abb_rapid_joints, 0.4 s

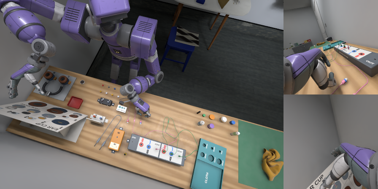R joints 4 133 32 135 -129 70 -13, 529 -230 387, 73 27 -63, 44 -89 12, 96, tips 15 -12 123, 21 106 124, 4 106 125, -13 107 122. L joints 24 23 -22 131 -40 -113 93, 403 299 75, 36 24 -90, -11 -95 -29, 12, tips 17 -28 107, 17 -66 108, 6 -44 74, -10 -41 66. Torso joints 431. Base. Camera 615 303 961, -38 -6 -92, -27 96 5
T_ROB_R: MoveAbsJ [4.0,133.2,31.5,135.1,-128.9,69.9,-12.6], vmax, fine, tool0;
T_ROB_R: g_MoveTo 96.0;
T_ROB_R: Set_thumb [14.9,-12.0,123.1];
T_ROB_R: Set_index [21.1,105.6,124.2];
T_ROB_R: Set_middle [3.9,106.3,125.3];
T_ROB_R: Set_ring [-12.5,106.7,121.6];
T_ROB_L: MoveAbsJ [24.4,22.9,-22.1,130.9,-40.5,-113.3,92.7], vmax, fine, tool0;
T_ROB_L: g_MoveTo 11.7;
T_ROB_L: Set_thumb [17.3,-28.2,106.5];
T_ROB_L: Set_index [17.3,-66.1,107.9];
T_ROB_L: Set_middle [6.5,-43.6,73.9];
T_ROB_L: Set_ring [-10.1,-40.6,66.0];
Set_torso [431.3];
Set_base [0.0,0.0,0.0];

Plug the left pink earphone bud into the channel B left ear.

T_ROB_L: MoveAbsJ [19.0,12.8,-14.7,131.0,-40.8,-109.0,102.7], vmax, fine, tool0;
T_ROB_L: g_MoveTo 11.8;
T_ROB_L: Set_thumb [17.4,-28.1,106.5];
T_ROB_L: Set_index [17.3,-65.6,108.2];
T_ROB_L: Set_middle [6.5,-43.7,74.1];
T_ROB_L: Set_ring [-10.2,-40.8,65.4];
